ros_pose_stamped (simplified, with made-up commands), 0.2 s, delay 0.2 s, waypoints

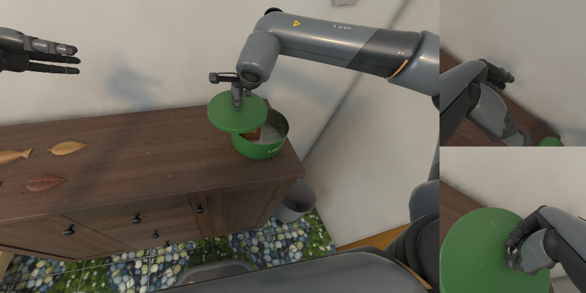R 573 -143 155, 1 0 -100, 99 -16 1, 11, tips 17 37 124, 25 64 125, 6 64 124, -13 42 56. L 556 237 351, 30 -88 -36, -81 -43 39, 96, tips 17 13 122, 29 -106 124, 6 -107 125, -18 -107 121. Camera 125 -12 518, 61 -10 -78, -16 -99 0
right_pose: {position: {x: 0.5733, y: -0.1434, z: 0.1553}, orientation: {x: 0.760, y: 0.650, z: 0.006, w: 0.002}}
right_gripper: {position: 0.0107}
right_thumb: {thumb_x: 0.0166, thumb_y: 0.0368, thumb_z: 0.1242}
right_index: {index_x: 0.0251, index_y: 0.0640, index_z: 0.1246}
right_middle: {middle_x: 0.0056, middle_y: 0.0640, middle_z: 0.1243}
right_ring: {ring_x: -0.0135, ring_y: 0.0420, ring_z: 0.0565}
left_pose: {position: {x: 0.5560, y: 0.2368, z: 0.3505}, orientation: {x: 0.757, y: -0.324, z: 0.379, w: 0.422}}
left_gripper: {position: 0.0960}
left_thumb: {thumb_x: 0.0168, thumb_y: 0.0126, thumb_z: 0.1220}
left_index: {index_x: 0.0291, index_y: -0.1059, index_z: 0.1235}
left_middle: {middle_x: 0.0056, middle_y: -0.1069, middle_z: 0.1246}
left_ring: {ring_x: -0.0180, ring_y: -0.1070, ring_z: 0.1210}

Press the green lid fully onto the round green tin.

right_pose: {position: {x: 0.5462, y: -0.2211, z: 0.1490}, orientation: {x: 0.792, y: 0.610, z: 0.003, w: 0.001}}
right_gripper: {position: 0.0000}
right_thumb: {thumb_x: 0.0207, thumb_y: 0.0648, thumb_z: 0.1120}
right_index: {index_x: 0.0241, index_y: 0.0489, index_z: 0.1191}
right_middle: {middle_x: 0.0056, middle_y: 0.0507, middle_z: 0.1185}
right_ring: {ring_x: -0.0134, ring_y: 0.0421, ring_z: 0.0562}
left_pose: {position: {x: 0.5556, y: 0.2368, z: 0.3509}, orientation: {x: 0.758, y: -0.324, z: 0.379, w: 0.421}}
